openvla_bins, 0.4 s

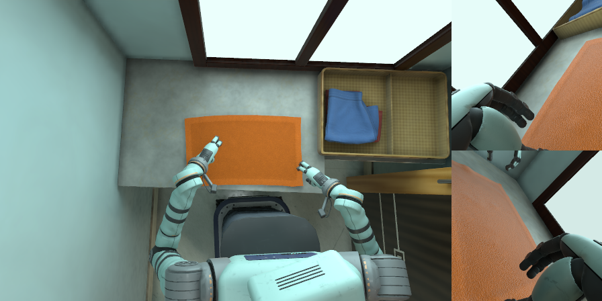R 277 84 1168, -17 -1 99, -59 -80 -11, 38, tips 13 14 104, 18 65 105, 3 65 105. L -35 1 1147, 16 -5 99, -40 91 11, 39, tips 13 -14 105, 18 -64 105, 3 -65 105. Base. Camera 1989, 0 -11 -99

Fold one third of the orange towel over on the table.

125 126 131 120 135 97 120 128 128 128 128 128 128 128 128 128 184 99 131 121 121 162 121 128 128 128 128 128 128 128 128 128 128 128 128
